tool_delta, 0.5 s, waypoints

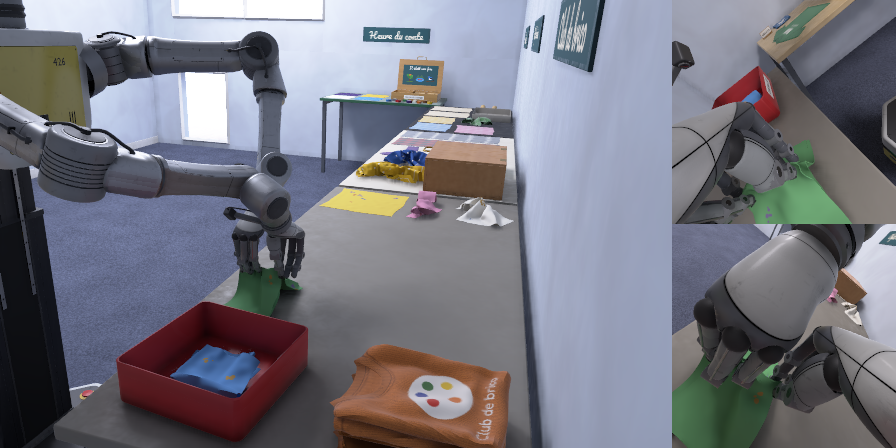R -106 507 1125, 0 100 1, 33 -1 94, 0, tips 18 46 133, 29 57 136, 6 48 134, -11 51 132. L -189 507 1147, 0 100 -1, 33 1 94, 0, tips 17 -40 134, 27 -55 136, 6 -57 136, -12 -51 132. Base. Camera 586, 1 33 94, 100 -3 0

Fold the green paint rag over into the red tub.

R500501457500500500500t503528486i491481491m499493496r500500500 L499500457500500499500t504468484i494519490m500511494r500499500 B500499500
